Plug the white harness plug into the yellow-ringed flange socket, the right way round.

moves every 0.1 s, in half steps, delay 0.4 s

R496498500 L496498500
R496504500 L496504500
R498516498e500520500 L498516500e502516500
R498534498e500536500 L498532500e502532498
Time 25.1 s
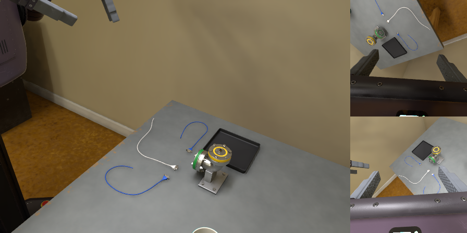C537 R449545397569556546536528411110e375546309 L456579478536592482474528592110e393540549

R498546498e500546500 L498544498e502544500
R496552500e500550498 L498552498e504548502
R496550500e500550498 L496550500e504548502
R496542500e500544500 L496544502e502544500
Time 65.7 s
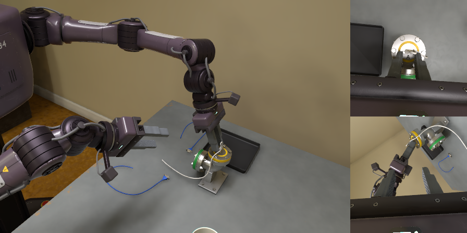C537 R497623389581537546450584521050e383637330 L540648412535591480449501414021e467591482

L496498500
hold
hold
hold
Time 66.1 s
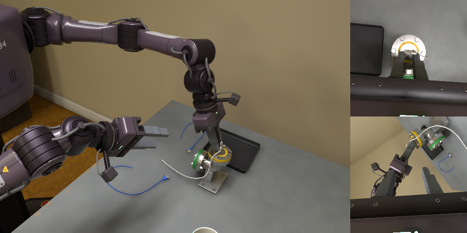C537 R497623389581537545450584521050e383637329 L540648412535591480449501414014e467591482

L496506500
L496514500
L498520498
L498526498
L500530498
L502532498
R502500500 L498530500
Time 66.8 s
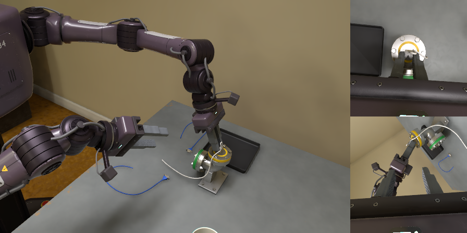C537 R497622389581536545450584521050e383637330 L540648412537591479449501414014e467592483

L496530500502500504500
hold
L496528500
R500500498 L496516500
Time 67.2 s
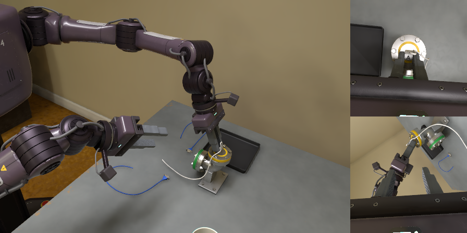C537 R496622390581536546451584521050e383637330 L540649412537590478449501414014e467593482

L496504500
L496500498
L496500498
R496496500
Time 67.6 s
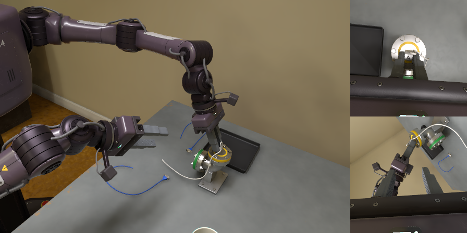C537 R497623390581536545450584521050e383637330 L540649412537590478449500414014e467593483

hold
L496500498500500500512
hold
hold
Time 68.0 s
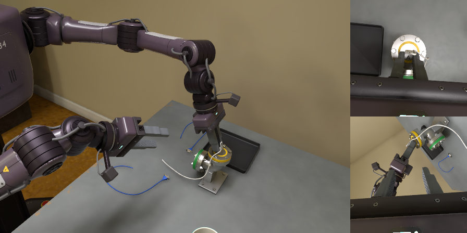C537 R497623389581537545450584521050e383637330 L540649412535591479449500414014e467592482

hold
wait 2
L496498500
L492488502
L488476506
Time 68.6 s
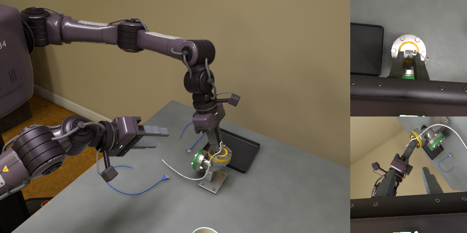C537 R497623389581537545450584521050e383637330 L540649412535591479449500414026e467592482

Re502500502 L484466508e500480506
L480460510e498468510
L472446516e498460518
L464436521e494454526
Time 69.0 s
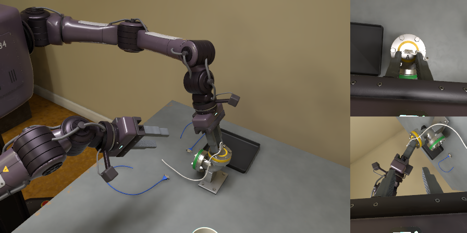C537 R497623389581537546450584521050e383637330 L540648412535591479449500414026e467591483

L458434523e491450532
L456438523e488446528
L464448521e488456522
L472462514e490468514
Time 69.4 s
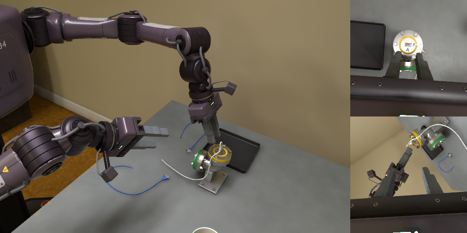C537 R497623389581537546450584521050e383637330 L535638415536591479449500414026e467583489

L484480508e496484504
Le500494496
hold
hold
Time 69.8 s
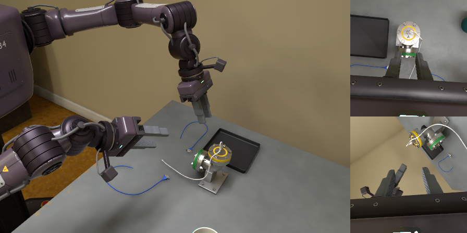C537 R497623389581536546450584521050e383637330 L527626420536591479449500414026e464573496

hold
hold
hold
hold
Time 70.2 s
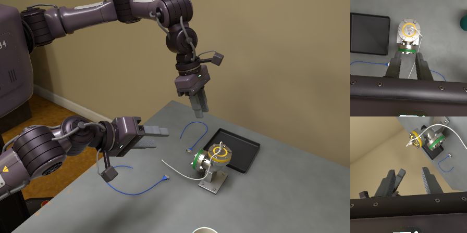C537 R497623389581537546450584521050e383637330 L526624421535591480449500414026e464572496

hold
hold
hold
hold
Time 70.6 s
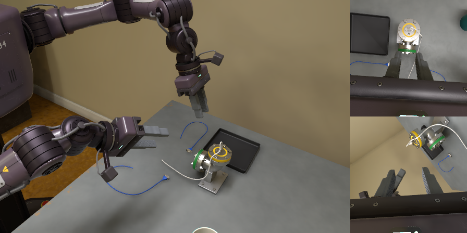C537 R497623389581537545450584521050e383637330 L526624421535591479449500414026e464572496

hold
hold
hold
hold
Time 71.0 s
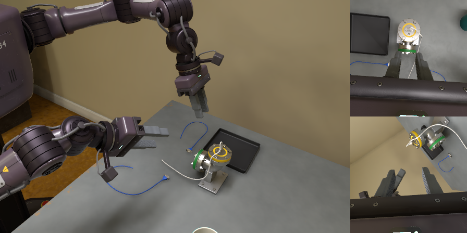C537 R497623389581537545450584521050e383637330 L526624421535591479449500414026e464572496

done
